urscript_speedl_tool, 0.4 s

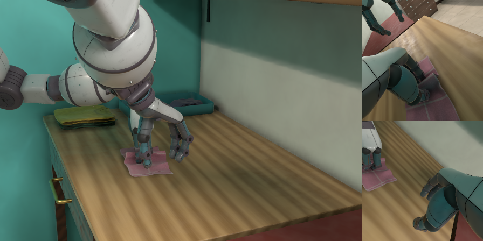R -42 424 1033, 0 100 -1, 79 1 62, 62, tips 21 17 153, 30 99 155, 6 99 155. L -118 522 1281, 1 100 0, -28 0 96, 17, tips 21 -36 153, 30 -74 155, 6 -72 154. Base. Camera 543, 0 30 95, 100 -1 0

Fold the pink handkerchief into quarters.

speedl(in_tool([0.000, 0.000, 0.000, 0.00, 0.00, 0.00]), a=5) # right
rq_move(122) # right
set_thumb([0.000, 0.000, 0.000]) # right
set_index([0.000, 0.000, 0.000]) # right
set_middle([0.000, 0.000, 0.000]) # right
speedl(in_tool([-0.001, -0.002, 0.000, 0.00, 0.00, 0.00]), a=5) # left
rq_move(255) # left
set_thumb([0.000, -0.019, 0.000]) # left
set_index([0.000, 0.020, 0.001]) # left
set_middle([0.000, 0.016, 0.000]) # left
set_base([0.000, 0.000, 0.000])
